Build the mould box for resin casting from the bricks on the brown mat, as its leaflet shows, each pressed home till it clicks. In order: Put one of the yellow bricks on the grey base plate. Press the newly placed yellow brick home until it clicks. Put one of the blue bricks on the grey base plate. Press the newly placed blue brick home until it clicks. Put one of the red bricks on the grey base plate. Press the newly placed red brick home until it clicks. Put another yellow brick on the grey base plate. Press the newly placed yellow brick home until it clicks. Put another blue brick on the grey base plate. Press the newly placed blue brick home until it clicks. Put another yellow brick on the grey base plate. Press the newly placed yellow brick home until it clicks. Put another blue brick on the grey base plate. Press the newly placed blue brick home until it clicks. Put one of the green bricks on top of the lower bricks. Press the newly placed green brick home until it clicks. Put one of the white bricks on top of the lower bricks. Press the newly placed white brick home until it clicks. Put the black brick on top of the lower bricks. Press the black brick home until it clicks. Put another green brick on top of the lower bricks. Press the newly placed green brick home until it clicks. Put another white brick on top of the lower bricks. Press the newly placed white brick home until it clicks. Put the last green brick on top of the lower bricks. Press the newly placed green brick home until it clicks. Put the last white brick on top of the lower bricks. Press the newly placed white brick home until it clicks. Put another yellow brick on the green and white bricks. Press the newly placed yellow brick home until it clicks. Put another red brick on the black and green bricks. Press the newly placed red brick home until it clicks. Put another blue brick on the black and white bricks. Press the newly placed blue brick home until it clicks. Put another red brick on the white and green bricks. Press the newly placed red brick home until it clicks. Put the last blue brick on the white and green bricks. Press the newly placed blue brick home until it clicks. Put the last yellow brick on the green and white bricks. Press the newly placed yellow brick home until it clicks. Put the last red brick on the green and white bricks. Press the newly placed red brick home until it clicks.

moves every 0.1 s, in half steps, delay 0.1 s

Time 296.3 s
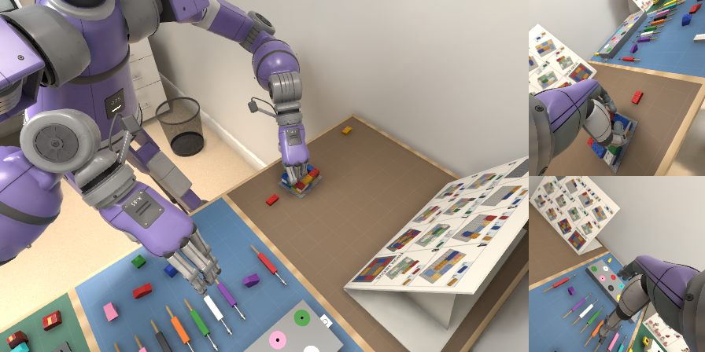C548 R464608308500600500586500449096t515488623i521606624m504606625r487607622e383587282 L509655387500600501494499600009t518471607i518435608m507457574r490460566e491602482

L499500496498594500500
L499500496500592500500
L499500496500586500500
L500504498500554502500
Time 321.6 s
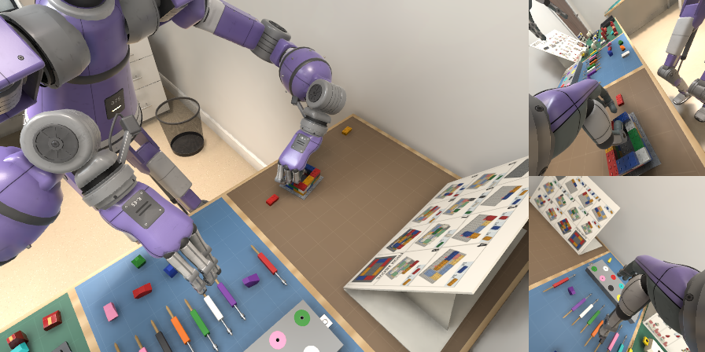C548 R464608308500600500586500449096t515488623i521606624m504606625r487607622e383587282 L511655385501600499563500578009t518471606i518436608m507457570r489458561e498604469

L500500502500456500500t500498499i500502499
L499500504500416500500t500496498i500504498m500500501r500500501
L498500507500396500500t500498500i500501500m500500501r500500501
L497498503498394500500t500499500i500502500
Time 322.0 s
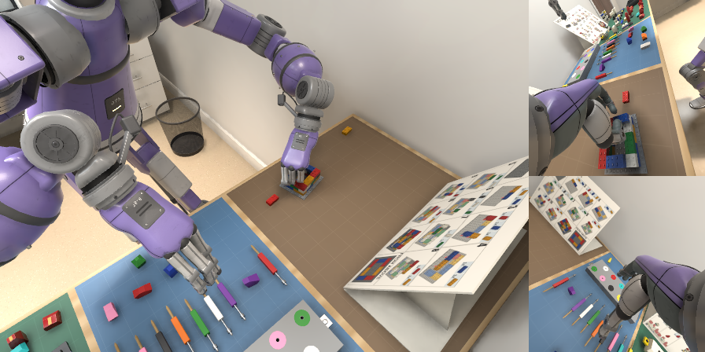C548 R464608308500600500586500449096t515488623i521606624m504606625r487607622e383587282 L511655386501600501519499598004t518467605i518439607m506457573r490459565e493603478

L496498501498392500500t500501501i500500501e441536529
L499498502498390500500t500501500i500501500
L499500504500386500500t500497499i500503499m500500499r500500499
L501498504500392500500t500499500i500501500m500500501r499500500
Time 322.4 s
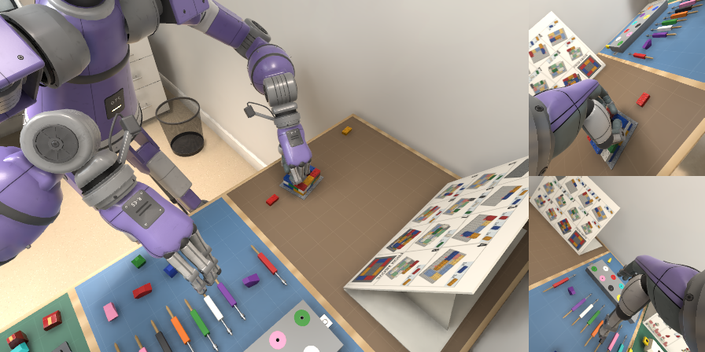C548 R464608308500600500586500449096t515488623i521606624m504606625r487607622e383587282 L510655387500600500445500583004t518467606i518440607m506457574r490460566e481613480

L500498502500428500500t500498499i500502499m500500499r500500499
L500500502500468500500t500500501i500499501m500499501r500500501
hold
hold
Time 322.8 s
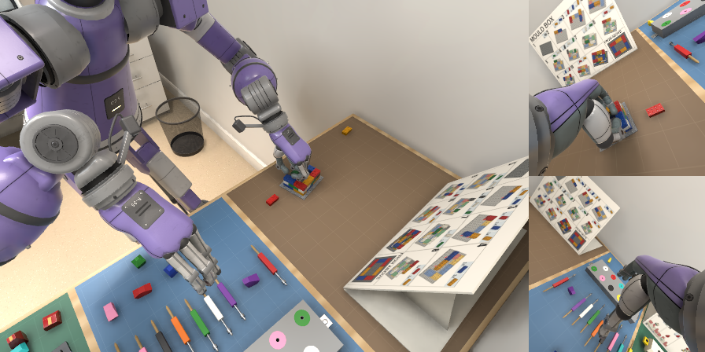C548 R464608308500600500586500449096t515488623i521606624m504606625r487607622e383587282 L510655387500600499421500561003t518466606i518440608m506456574r490460566e475620475

L500508498
L500516498
L498526500
L497532503
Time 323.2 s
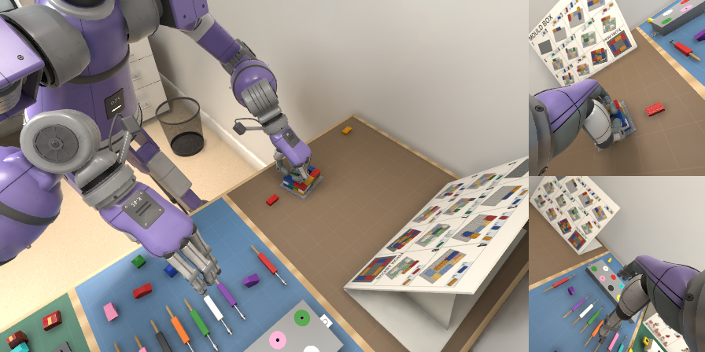C548 R464608308500600500586500449096t515488623i521606624m504606625r487607622e383587282 L510657387500600499421500561003t518466606i518440608m506456574r490460566e474621475

L495534503
L495534503t500501502
L495532503i499498502
Lt501499501i500500501m500500499r500500499
Lt501497501i500503501m500500497r500500497
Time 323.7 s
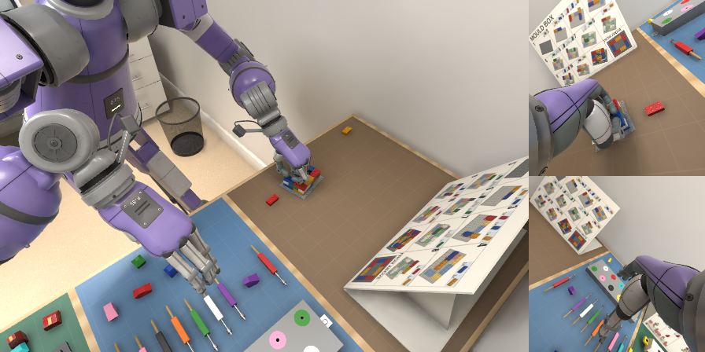C548 R464608308500600500586500449096t515488623i521606624m504606625r487607622e383587282 L510658387501600498421502561001t517465604i519440605m506456574r490460566e473621476

Lt501496501i500504501
L495530503505502503500t501497501m500500497r500500497
L493528506m500500497r500500497
L495520503m500500497
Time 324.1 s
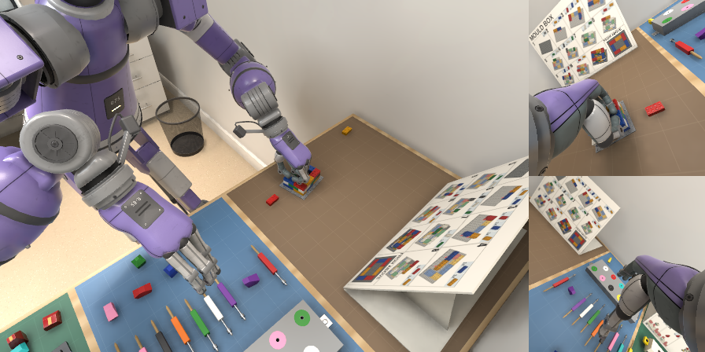C548 R464608308500600500586500449096t515488623i521606624m504606625r487607622e383587282 L511658387501600498421502561000t518461603i519442604m506456571r490460563e473621476

L497512503i500502502m500500497r500500497
L496506501m500500497r500499497
L498502500t500501501i500501502m500500497
L498500500t500502501i500500502m500500497r500499498
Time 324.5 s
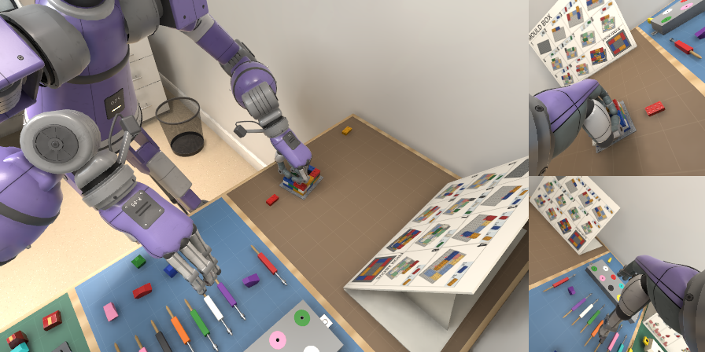C548 R464608308500600500586500449096t515488623i521606624m504606625r487607622e383587282 L511658387500600499421501562000t518461603i519443604m506456567r490459559e474621475

Lt500503502i500499502m500500499r500499499
Lt500505502i499496503m500501508r500501508
Lt499504502i498495503m500502508
L500502500t499505502i498493503m500500507r500501506
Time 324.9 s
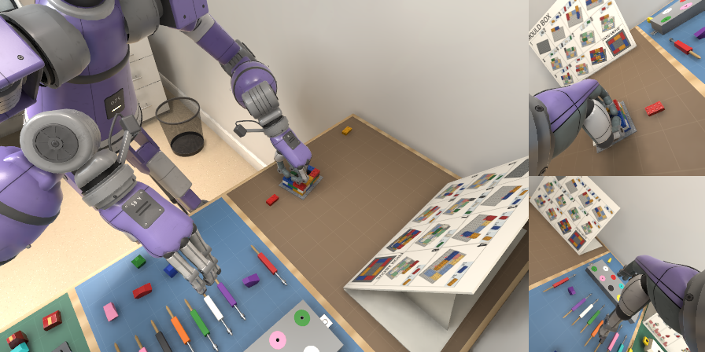C548 R464608308500600500586500449096t515488623i521606624m504606625r487607622e383587282 L511657387500600500421500562000t518464605i519443606m506457569r490460562e474621475

L500490502t499510502i497487503m500500502r500500502
L501478504t499511500i497484502m500499502
L498476517500508500500t500509500i499489500
L494480534498520500500t500503500i500499499
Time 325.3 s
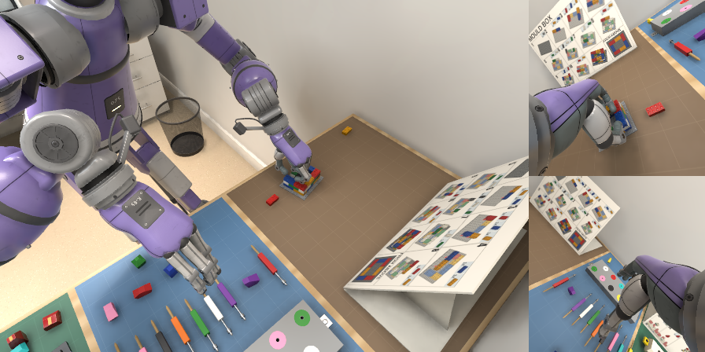C548 R464608308500600500586500449096t515488623i521606624m504606625r487607622e383587282 L511655387500600500421500562014t517473607i517430609m506457574r490460566e475621475

L489480558497534503500i500504499
L485474576497544505500t500499500i501504499
L484472578497548505500
L486472578497548505500i500501500e515348585
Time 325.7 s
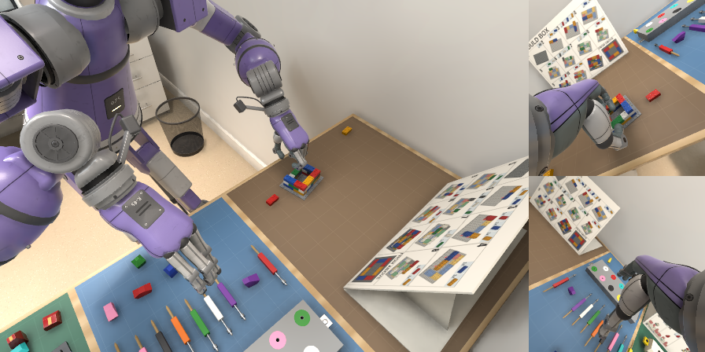C548 R464608308500600500586500449096t515488623i521606624m504606625r487607622e383587282 L508650400498600499440500580017t517476607i517430608m506457574r490460566e478597496

L490474570497544505500e530322556
L494480553499536504500e561296512
L496484534499528504500e579300468
L498486533499524504500e562330444
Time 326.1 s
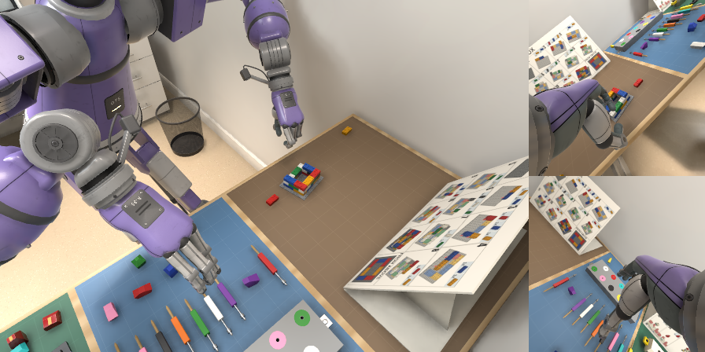C548 R464608308500600500586500449096t515488623i521606624m504606625r487607622e383587282 L506645413495600498466500594017t517475606i517431608m506457574r490460566e489559500

L495488532499524504500e549356432
L498486535500524500500
L499484539500530500500e544374386
L499478548499540502500e542384360
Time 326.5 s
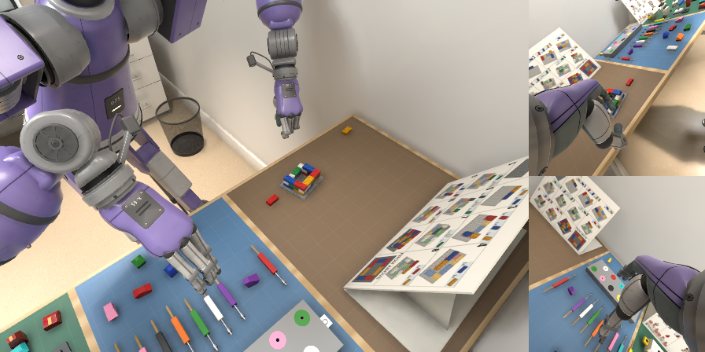C548 R464608308500600500586500449096t515488623i521606624m504606625r487607622e383587282 L505643419493600499480500598017t517475606i517431608m506457574r490460566e496538490

L497474556499548504500e528412372
L496470561501558506500e512446415
L497468564501564506500e501468454
L501468564501568504500e495480479
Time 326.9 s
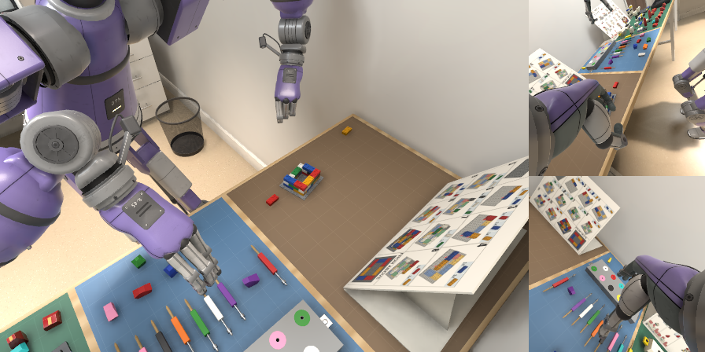C548 R464608308500600500586500449096t515488623i521606624m504606625r487607622e383586282 L505637432491600501519500598017t517475606i517431608m506457574r490460566e501518465

L505470561502568501500e493490496
L508472551502570501500e493494506
L511474545500568502500e494500516
L511478538500566502500e494506524
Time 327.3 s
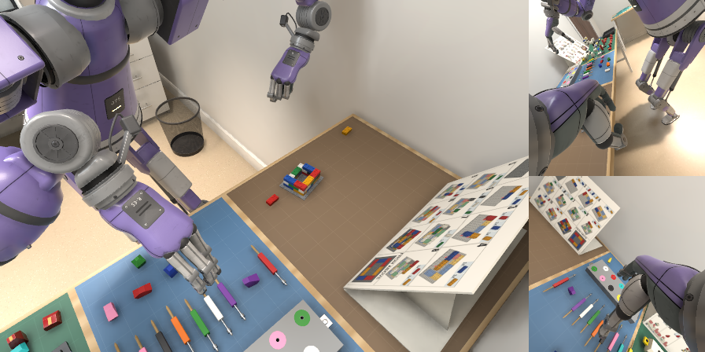C548 R464608308500600500586500449096t515488623i521606624m504606625r487607622e383587282 L505630444492599506563500577017t517475606i517431608m506457574r490460566e500516465

L512478534500566500500e494508526
L513480528500568498500e494510526
L512482526500568500500e496514526
L516484523500568500500e500510510
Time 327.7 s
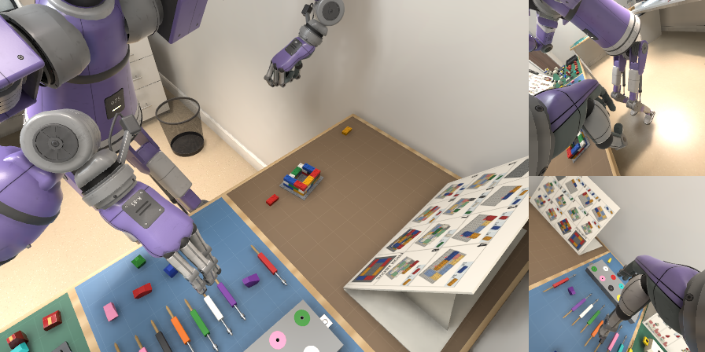C548 R464608308500600500586500449096t515488623i521606624m504606625r487607622e383587282 L508626451496599509592500539017t517475606i517431608m506457574r490460566e498519471

L517484520500568500500e502508508
L516486515500568500500e503502497
L515488511500568500500e503500497
L515490509500566500500e502502500
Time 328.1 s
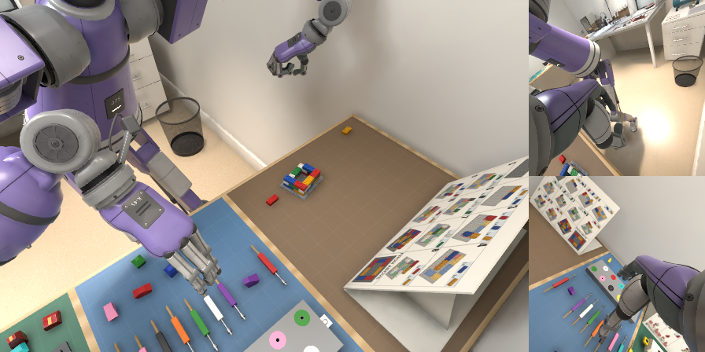C548 R464608308500600500586500449096t515488623i521606624m504606625r487607622e383587282 L511623455500600510600501491017t517475606i517431608m506457574r490460566e499519471

L516492508498566500500
L518494506498568500500e501498496
L519494502498568500500e500502502
L518496500498568500500
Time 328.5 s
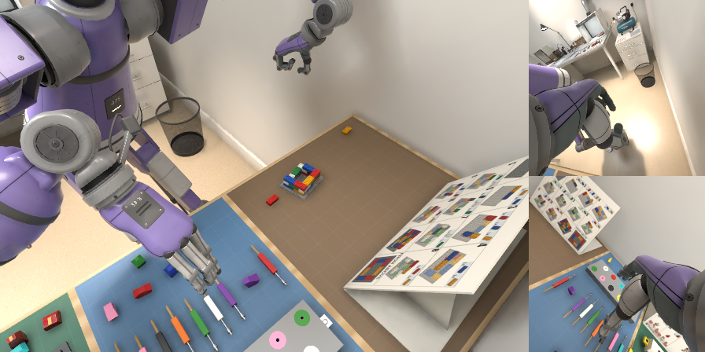C548 R464608308500600500586500449096t515488623i521606624m504606625r487607622e383587282 L515621456504600507584500446017t517475606i517431608m506457574r490460566e499520471

L518498500500566500500
L518500498500566500500
L517502496500568502500e500508510
L519504495499568502500e497512521
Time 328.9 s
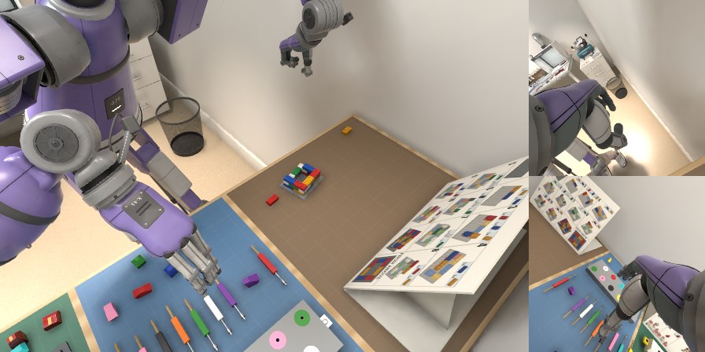C548 R464608308500600500586500449096t515488623i521606624m504606625r487607622e383587282 L519621456506600504549500413017t517475606i517431608m506457574r490460566e499519471

L521506495499566502500e497504513
L521508493500568500500
L520508491500566500500
L520512491500566502500
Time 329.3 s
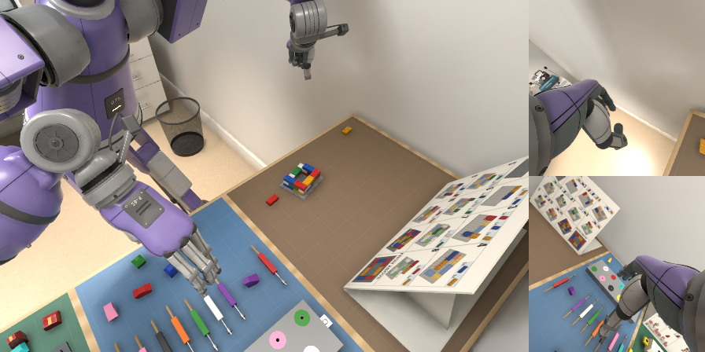C548 R464608308500600500586500449096t515488623i521606624m504606625r487607622e383587282 L523622454506600501502500400017t517475606i517431608m506457574r490460566e498519472

L522514490500566502500
L524516488500566502500
L524518488500568500500
L524520488500568500500
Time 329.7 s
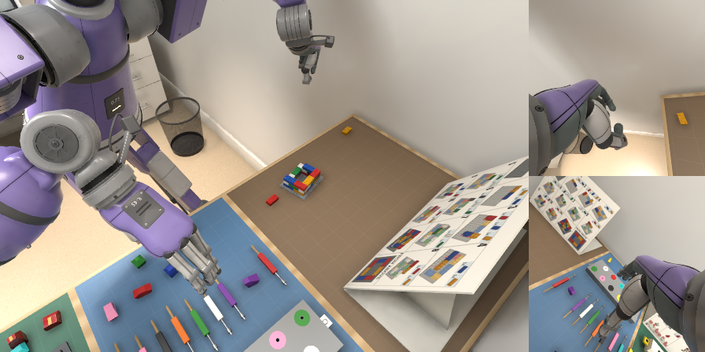C548 R464608308500600500586500449096t515488623i521606624m504606625r487607622e383587282 L528625452504600499456500410017t517475606i517431608m506457574r490460566e498520474

L526522488500568500500
L526524488500566502500e495506514
L528528487500566502500e497510513
L530532487500568500500e500518516
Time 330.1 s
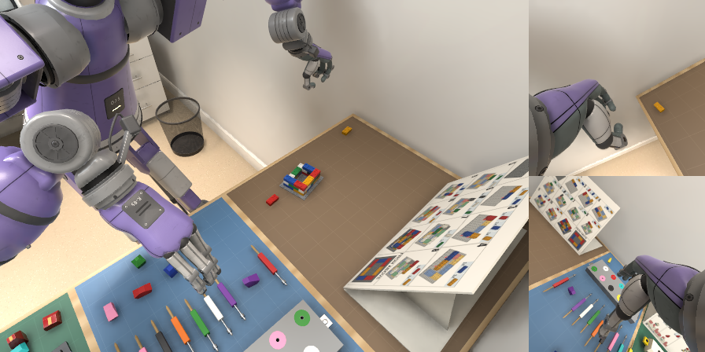C548 R464608308500600500586500449096t515488623i521606624m504606625r487607622e383587282 L533630449501600498419500441017t517475606i517431608m506457574r490460566e497521477

L532534486500568498500
L532538486502568500500e500538533
L534544486502568500500e494558551
L537550485500568500500e488576563
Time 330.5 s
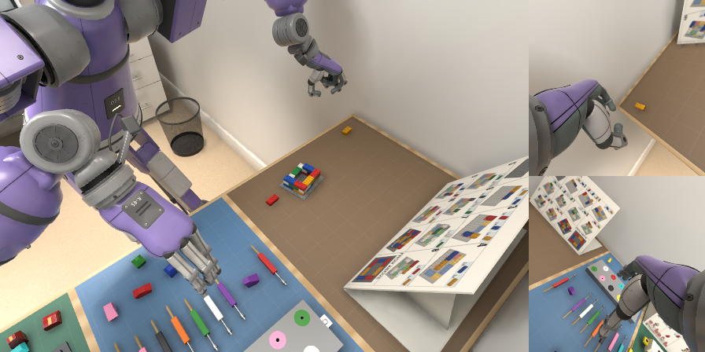C548 R464608308500600500586500449096t515488623i521606624m504606625r487607622e383587282 L538636447500600498402500480017t517475606i517431608m506457574r490460566e497525481

L541554484500568500500e489584558
L545560483500566498500e498590542
L548564484500566498500e508588523
L549564488500560498500e519576502
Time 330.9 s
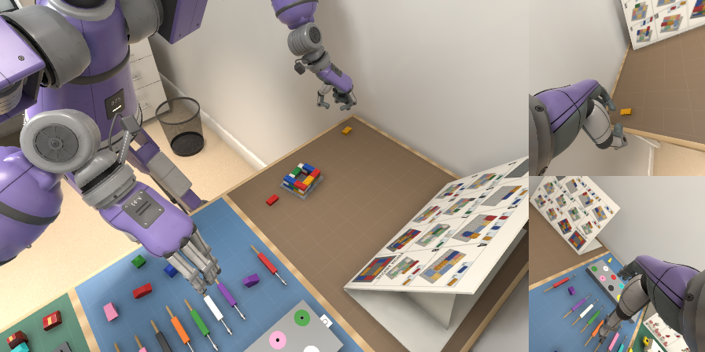C548 R464608308500600500586500449096t515488623i521606624m504606625r487607622e383587282 L547649443499600499406499534017t517475606i517431608m506457574r490460566e497546491

L545560491500550498500e529562483
L535550491500536498500e528548479
L525534494500524498500
L516516496500512498500
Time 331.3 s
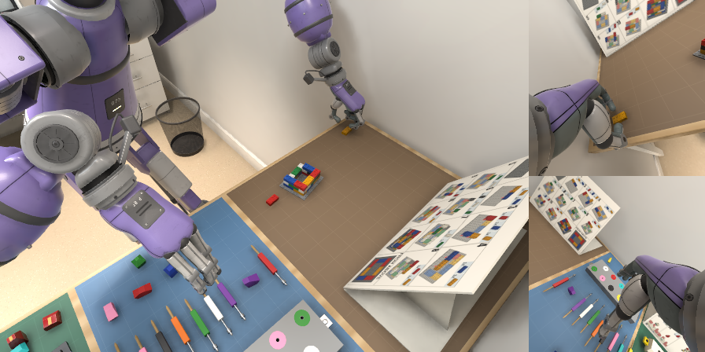C548 R464608308500600500586500449096t515488623i521606624m504606625r487607622e384587282 L555660441499600501421499562017t517475606i517431608m506457574r490460566e501554488

hold
hold
L500500500498500500500
hold
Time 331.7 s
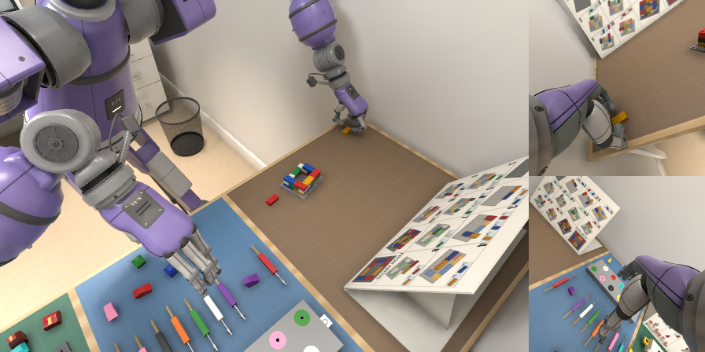C548 R464608308500600500586500449096t515488623i521606624m504606625r487607622e384587282 L557662441500600500425500566017t517475606i517431608m506457574r490460566e503556486

hold
L500512500500502500500t500498500i500502500
L500522500t501496500i501505500
L498518500
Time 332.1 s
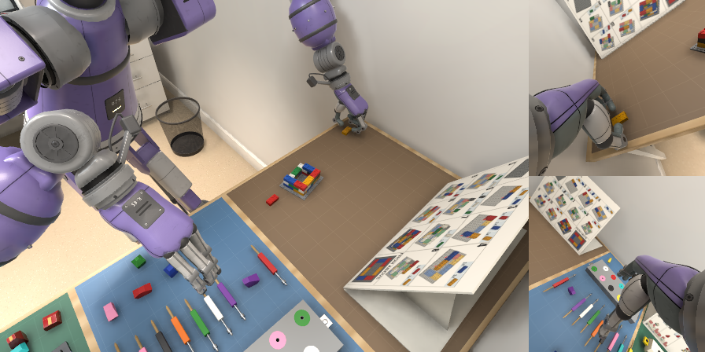C548 R464608308500600500586500449096t515488623i521606624m504606625r487607622e384587282 L557663441500600500426500567015t517475606i517432608m506457574r490460566e503559486

Lt500497500i500505500
Lt500498500i500505500
Lt500498500i501505500
Lt500497500i501505500
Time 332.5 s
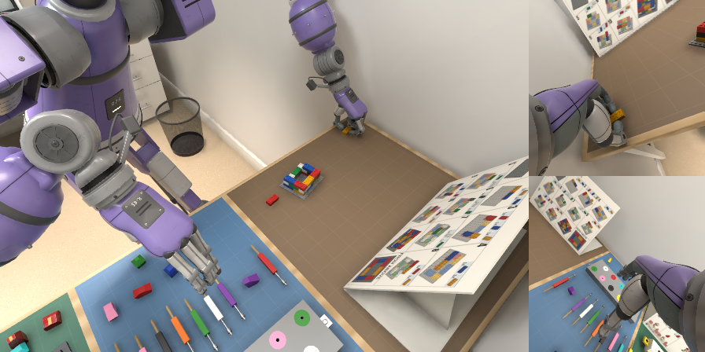C548 R464608308500600500586500449096t515488623i521606624m504606625r487607622e384587282 L557665441500600500426500567008t518471607i518438608m506457574r490460566e503559486

Lt500497500i501505500
Lt500499500i500501500
L500498500t500498498i500503498m500500499r500500499
L500488500t501495497i501505496m500500497r500500497
L501472498t501493496i501507495
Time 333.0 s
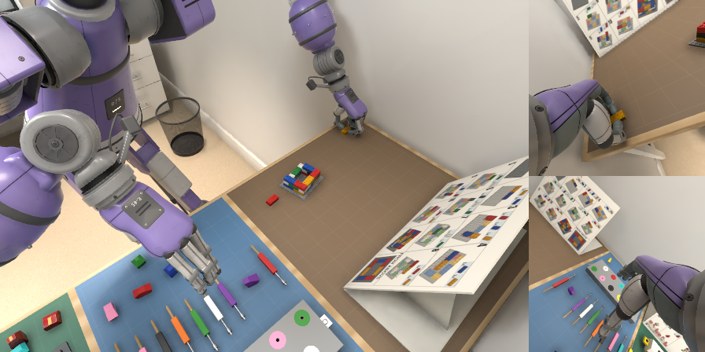C548 R464608308500600500586500449096t515488623i521606624m504606625r487607622e384587282 L557665441500600500426500567005t518469606i518441608m506457574r490460566e503558486

L495454487i501507496m500500497r500500497
L483442471t500493497i502509496m500500497r500500497e491452504
L467432448m500500497e486456510
L452432429m500500497r500500497e486462510
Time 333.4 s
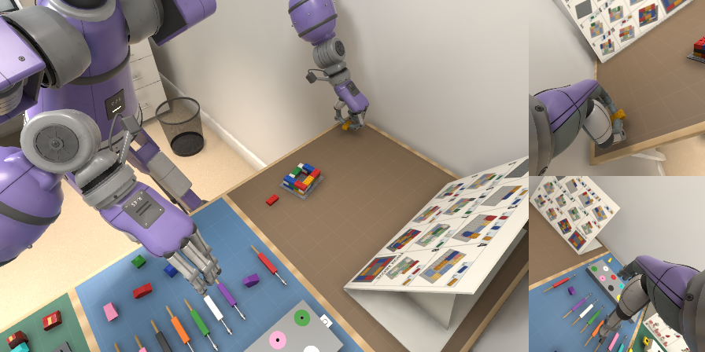C548 R464608308500600500586500449096t515488623i521606624m504606625r487607622e383587282 L555655437500600500426501567004t518467606i519441608m507456570r490460562e501550488

L444432415e492470502
L444440415m500500497r500499497e499476494
L456460437
L472482462m500500497r500499498
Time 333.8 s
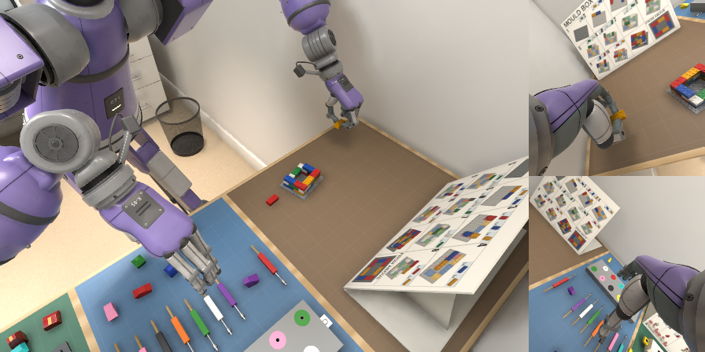C548 R464608308500600500586500448096t515488623i521606624m504606625r487607622e383587282 L545643422500600500426500567004t518467606i520441608m507456567r490460559e500545488

L485494481
Lm500499498r500499499
hold
hold
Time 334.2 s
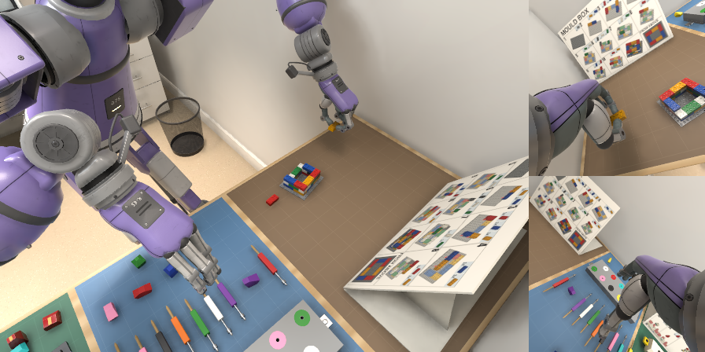C548 R464608308500600500586500449096t515488623i521606624m504606625r487607622e383587282 L541640417500600500426500567004t518467606i520441608m507456564r490458557e500545487

Lm500499499r500499499 B498498500
B492493500
B484485500
B477477500
